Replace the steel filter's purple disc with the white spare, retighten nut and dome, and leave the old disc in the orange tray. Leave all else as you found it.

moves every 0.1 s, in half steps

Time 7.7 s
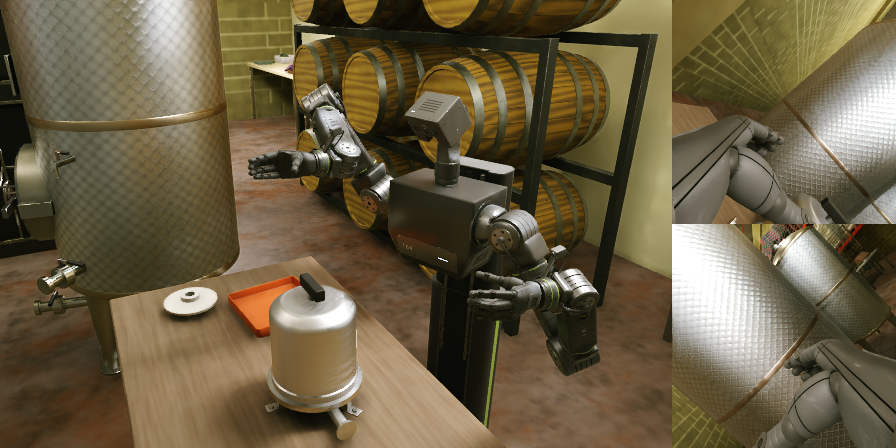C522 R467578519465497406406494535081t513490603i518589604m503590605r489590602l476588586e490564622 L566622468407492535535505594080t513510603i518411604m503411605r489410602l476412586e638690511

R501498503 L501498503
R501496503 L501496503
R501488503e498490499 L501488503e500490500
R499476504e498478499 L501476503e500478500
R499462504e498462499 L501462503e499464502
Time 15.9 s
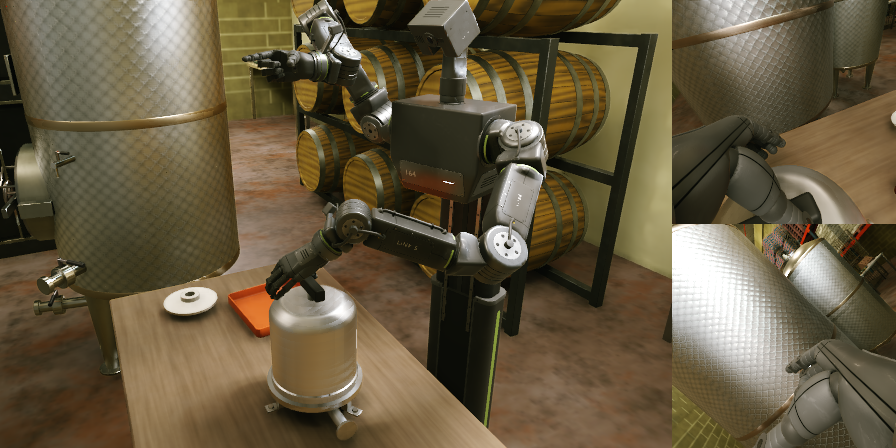C522 R467525520465497406406494535057t513490604i513584605m505537562r492534555l482532550e491511622 L476632491479588542589500545080t513515602i518415606m503415606r489414602l476415588e578615486

Rt500508501i500497500 L464498478t499489504
Rt500506500i500501499 L458498466t499483506
Rt500503500i500502499 L461496451t499476508
Ri500503498 L469498440t496471510
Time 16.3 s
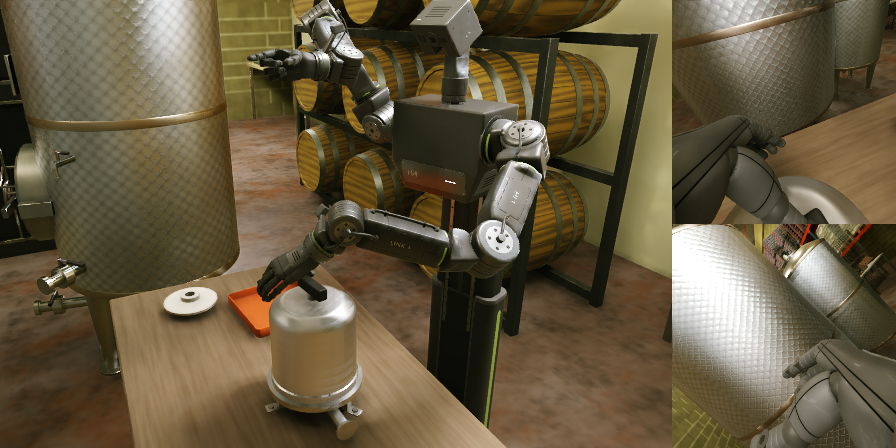C522 R468524521465497406406493535045t513500604i513578607m505537562r492534555l482532550e490511622 L472631488479588542589500545080t518526596i518415606m503415606r489414602l476415588e573612487

Ri500503498 L489500432t493465511
Ri500504498 L513506429t491465510
Rt500513501i500495501m500500499r500500499l500501499 L540508438t490466507
Rt499500500i500505498m501500500r500499500 L560508454t485470505
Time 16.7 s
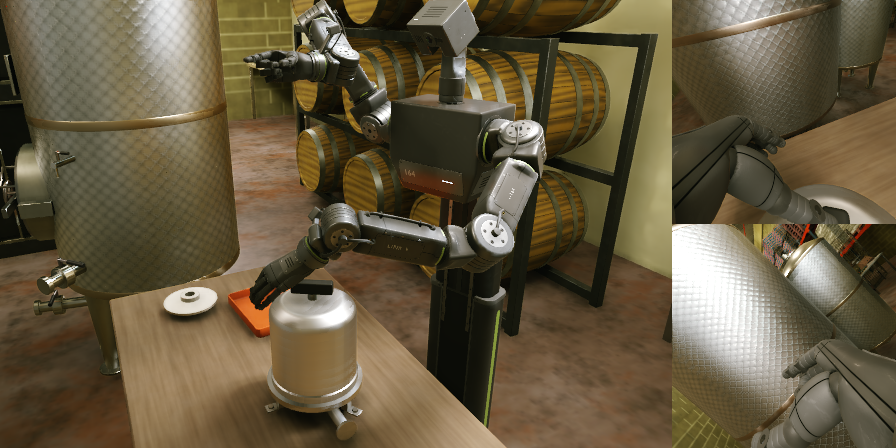C522 R466525520465497406406494535041t513503605i513577607m505537562r492534555l482533550e490511622 L471630478480588543589498546080t528509603i518415606m503415606r489414602l476415588e573609485

Rt500498500i500504498 L572512479t482475503
Ri500506498m500500501r500500501 L573514506t479482501
Rl500500501 L563516531t475490500
Ri500503498 L548518554t473501500e558528493
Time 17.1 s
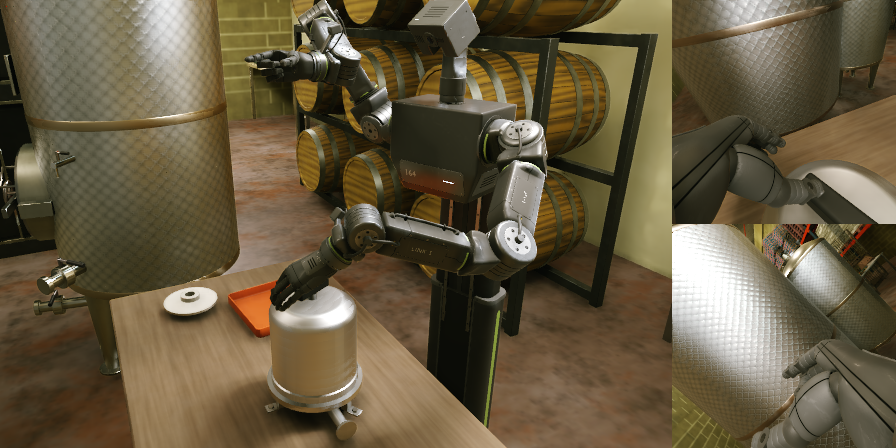C522 R467525520466497406406494535043t513501605i513577607m505537562r492534556l482533550e490511622 L482628476478588543589499546052t529480605i518415606m503415606r489414602l476415588e583612482

Ri500503498 L524518567t471513500
Rt500509500i500498500m500500499r500500499 L500520578t470526499
Rt501529497i501478500m500500497r500500498l500500498 L474524574t472539497
Rt503545490i503459494r500500497 L450530563t476550495
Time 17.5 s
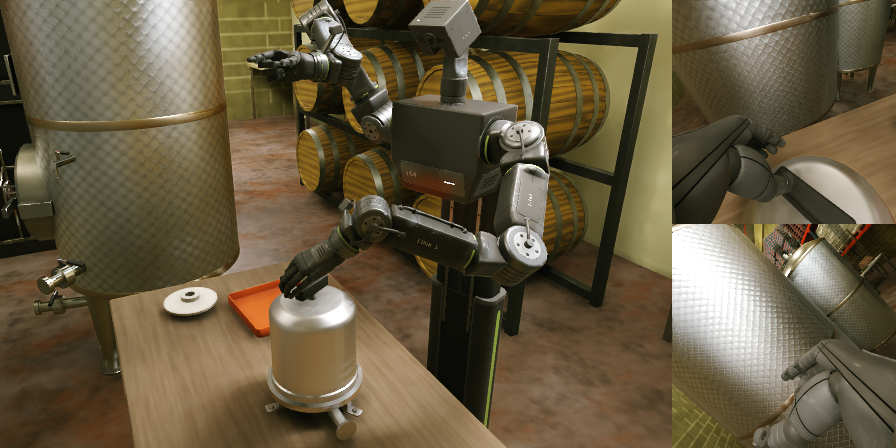C522 R468525519466497406406493535031t513510605i513570608m505537562r492534555l482533550e490511622 L484626485477588541589502546034t505461601i518415606m503415606r489414602l476415588e585613482

Rt499491499i499513497m500500501r500500501l500499500 L432534538t488560493
Rt499476501i498523497 L425538514t498566490
Rt498489504i497515500r500500502l500500501 L433542485t509564488
Rt500505500i499492497 L495502497500500500500t511546494i500511501m500516500r500514501l501512504
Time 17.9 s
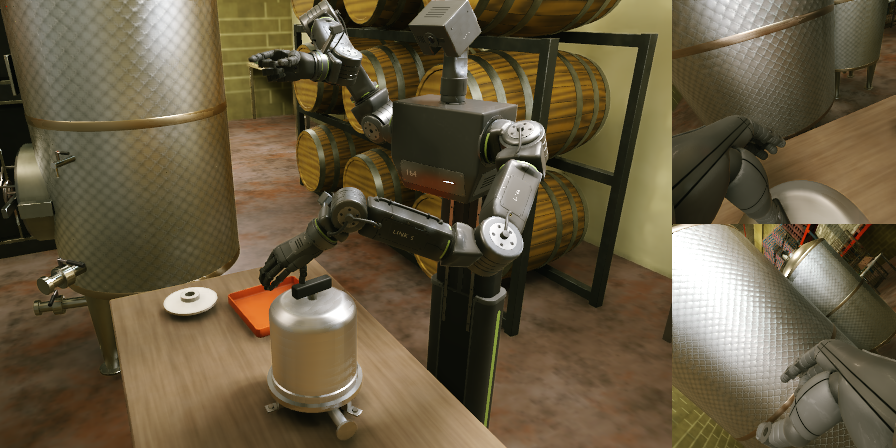C522 R467525520465497406406494535033t512508605i513571607m505537562r492534556l482532550e490511622 L472625487480589540590501544067t486495600i518415606m503415606r489414602l476415588e574609485

Rt500506500i500493499 L522500503t517523498i500516500
Rt500493499i500505499 Lt519500503r500513500l500510503
Rt500485500i500514500 Lt517488505r500506499l500505501
Rt500486500i500514500 Lt511477506i500501499
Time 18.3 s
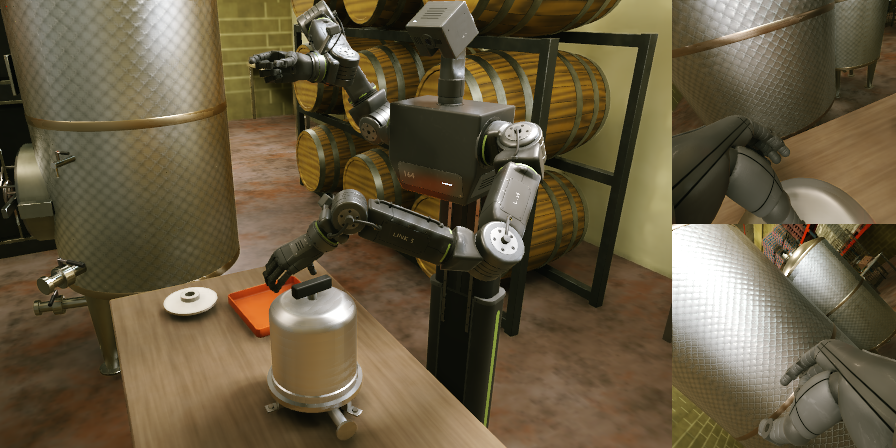C522 R467525519465497406406494535030t512510605i512569606m505537562r492534556l482533550e491511622 L475625487479589539589501545072t508515600i518431606m503430606r490429603l477427592e577611484

Lt504477505l500501500
Lt503484502
Lt500491500
hold
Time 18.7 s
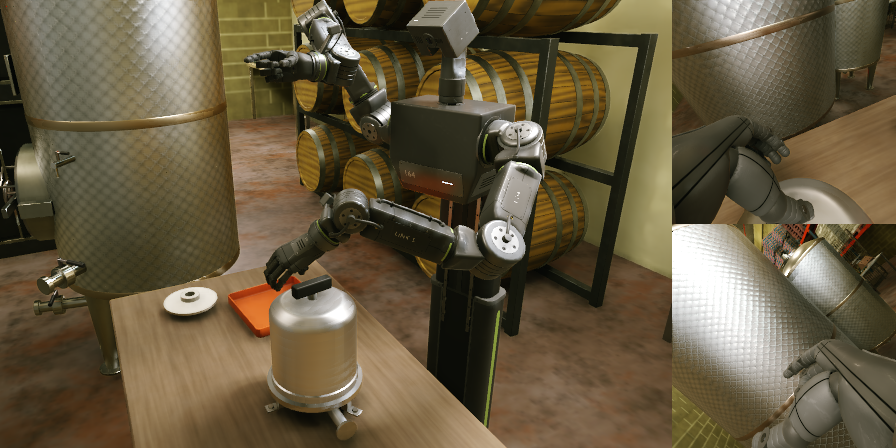C522 R466525520465497406406494535043t512501605i512578606m505537562r492534556l482533550e491511622 L475626487478589540589502545049t514492605i518431605m503430606r490430602l477428592e577611484

Lt499501500i500497500m500498500r500498500l500498500
L505494503500508500500t499508500i500492500m500492499r500492500l500493499
L502490504499518497500t500513500i500487500m500487499r500487500l500489497
L502488504496530495500t500514500i500487500m500486500r500486500l500490496
